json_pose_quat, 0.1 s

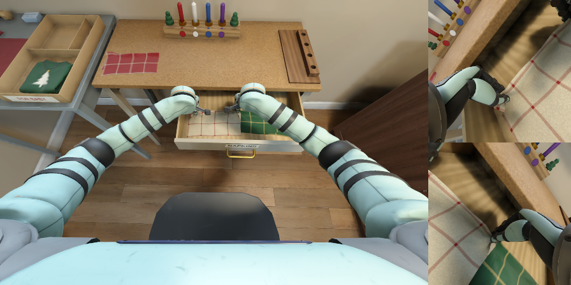R 564 -102 688, -8 0 -100, 100 5 -8, 0, tips 13 34 106, 18 43 106, 3 42 105. L 558 81 682, -8 1 -100, -99 6 8, 0, tips 13 -29 105, 17 -40 105, 4 -40 106. Base. Head 0 55. Camera 176 0 1258, 37 0 -93, 0 -100 0
{"right": {"position": [0.564, -0.102, 0.688], "rotation": [0.027, -0.689, -0.724, 0.029], "gripper": 0.000, "thumb": [0.013, 0.034, 0.106], "index": [0.018, 0.043, 0.106], "middle": [0.003, 0.042, 0.105]}, "left": {"position": [0.558, 0.081, 0.682], "rotation": [0.028, 0.685, -0.727, -0.032], "gripper": 0.000, "thumb": [0.013, -0.029, 0.105], "index": [0.017, -0.040, 0.105], "middle": [0.004, -0.040, 0.106]}, "base": [0.000, 0.000, 0.000], "head": [0.002, 0.961]}

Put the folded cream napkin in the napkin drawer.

{"right": {"position": [0.569, -0.103, 0.685], "thumb": [0.014, 0.052, 0.100], "index": [0.016, 0.035, 0.102], "middle": [0.003, 0.038, 0.103]}, "left": {"position": [0.564, 0.081, 0.679], "rotation": [0.028, 0.685, -0.727, -0.031], "thumb": [0.014, -0.043, 0.101], "index": [0.017, -0.033, 0.102], "middle": [0.004, -0.034, 0.104]}}
